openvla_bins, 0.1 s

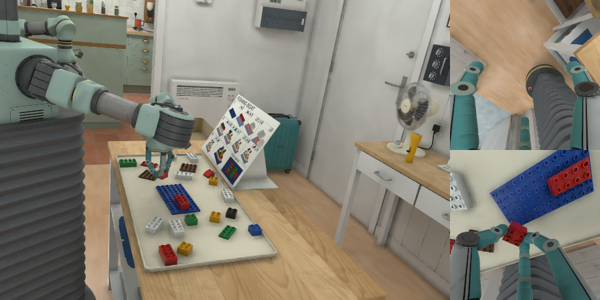R -228 80 1345, -12 93 35, -54 23 -81, 17, tips 0 -40 146, 5 1 147, -5 2 147. L -711 -304 1762, -12 93 35, 99 8 10, 142, tips 0 82 147, 71 -41 147, -71 -41 147. Base. Camera 648, 12 -93 -35

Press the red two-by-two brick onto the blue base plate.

133 130 124 126 142 134 63 128 128 128 128 128 128 128 128 128 128 128 128 128 128 128 255 128 128 128 128 128 128 128 128 128 128 128 128
